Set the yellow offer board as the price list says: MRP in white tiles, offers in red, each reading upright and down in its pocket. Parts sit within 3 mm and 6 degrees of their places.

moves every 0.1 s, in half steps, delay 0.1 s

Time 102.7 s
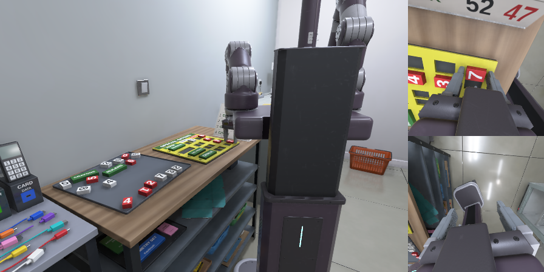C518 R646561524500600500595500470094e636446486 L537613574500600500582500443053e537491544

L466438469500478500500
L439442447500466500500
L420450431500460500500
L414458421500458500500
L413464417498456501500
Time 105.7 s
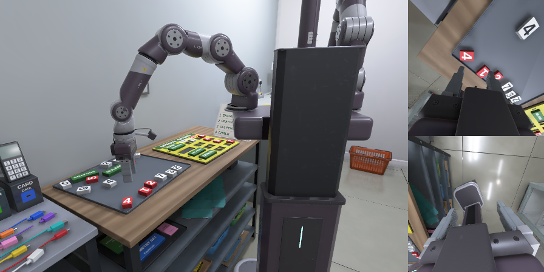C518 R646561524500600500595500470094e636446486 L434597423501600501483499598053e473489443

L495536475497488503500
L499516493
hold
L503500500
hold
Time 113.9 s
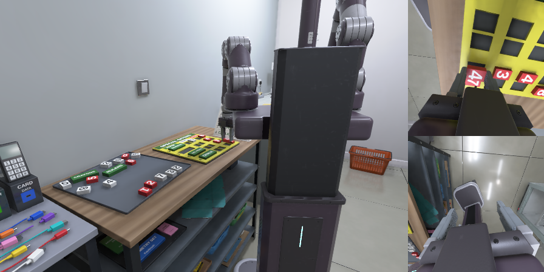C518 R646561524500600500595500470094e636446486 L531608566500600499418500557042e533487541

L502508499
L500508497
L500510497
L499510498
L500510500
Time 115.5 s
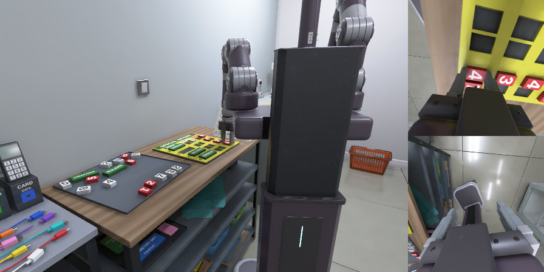C518 R646561524500600500595500470094e636446486 L531613566500600500418500557047e533491542

hold
hold
L499474498
L492448494503500500500
L468436478503502500500
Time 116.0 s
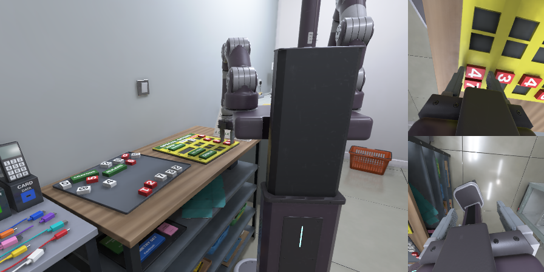C518 R646561525500600500595500470094e636446486 L530608566500600500418500557053e533486540

L442436460
L423448444500502500500
L412464434498504501500
L409474425
L411480418497502500500
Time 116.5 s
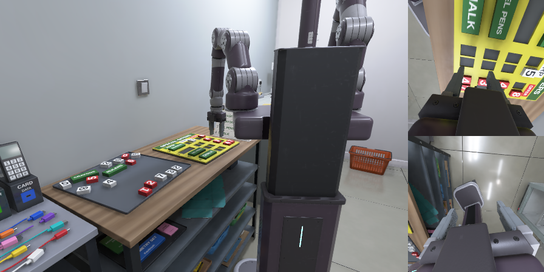C518 R646561524500600500595500470094e636446486 L510595551500600501420499559053e518473528

L413484414498502501500
L416488411498502501500
L421492407498502501500
L424496405498502501500
L427498399
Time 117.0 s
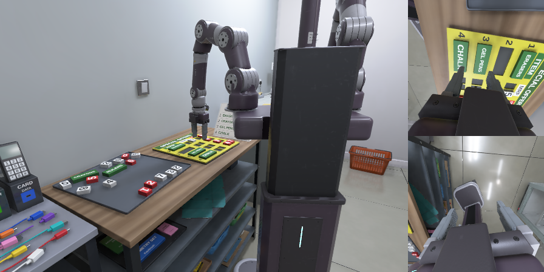C518 R646561524500600500595500470094e636446486 L488593527501600501421500561053e501469512

L430500397
L434504396
L440510393
L447518392498502501500
L456528396
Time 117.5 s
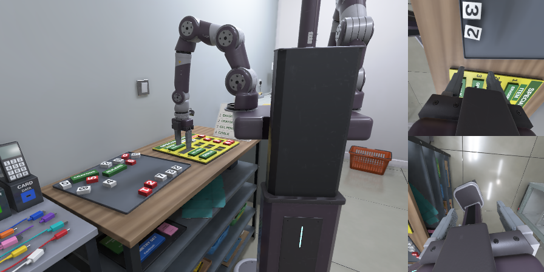C518 R646561524500600500595500470094e636446486 L472595499501600501421500562053e488470493

L470540418
L486546446
L495532473
L501516489
hold
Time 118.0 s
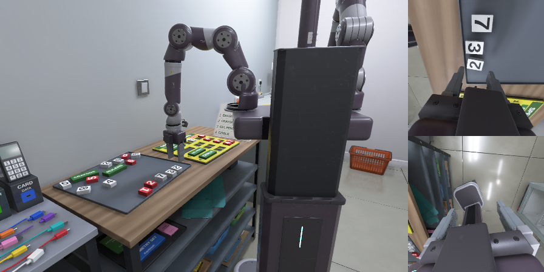C518 R646561524500600500595500470094e636446486 L467604486501600501421500562053e480478484

hold
hold
hold
hold
L501500502
L504500502
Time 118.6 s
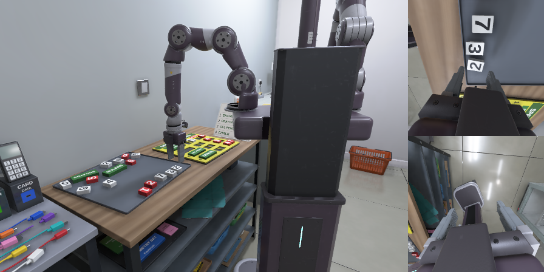C518 R646561524500600500595500470094e636446486 L467604486500600501421500562053e480478484

hold
hold
L500498500
L500502500
L502518496
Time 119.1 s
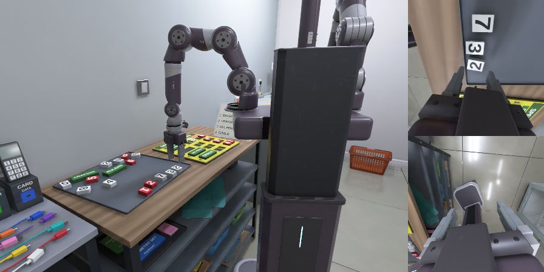C518 R646561524500600500595500470094e636446486 L467604486500600501421500562053e480479484

L503536495
L502540496
L503534497
L502520499
L502508499
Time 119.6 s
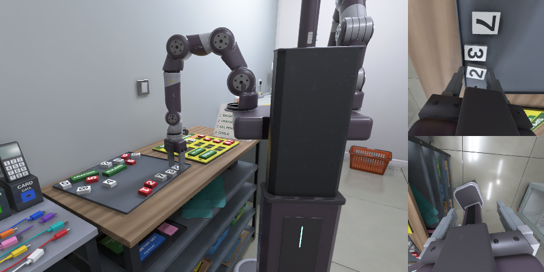C518 R646561524500600500595500470094e636446486 L467613485501600501421500562053e478487484

hold
L503500500
hold
L500498500
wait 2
L502498499498500501478
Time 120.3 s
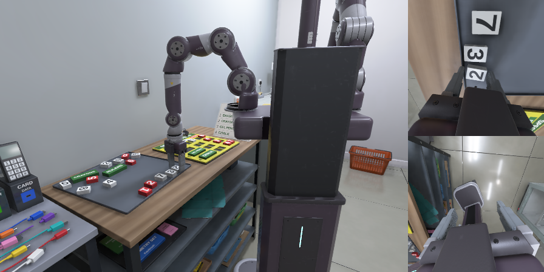C518 R646561524500600500595500470094e636446486 L467614485500600501421500562053e478488484

hold
hold
hold
hold
hold
L503474500500504500500
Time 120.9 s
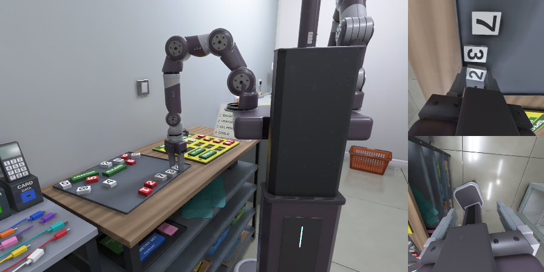C518 R646561524500600500595500470094e636446486 L467614485500600500421500562042e477488484

L501448504500512500500
L503436521500538500500
L505436543500564500500
L508444564499580498500
L506458581500586497500
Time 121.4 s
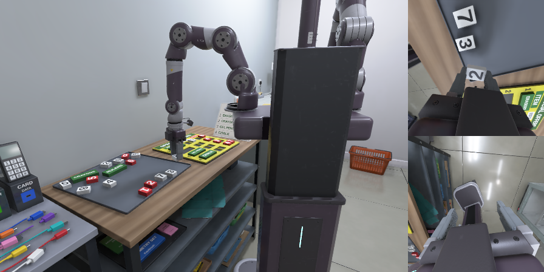C518 R646561524500600500595500470094e636446486 L468599494500600500454500589042e484474490

L507470591502586499500
L507478594502586499500
L508484596502588499500
L508488596502588499500
L508490596503588500500
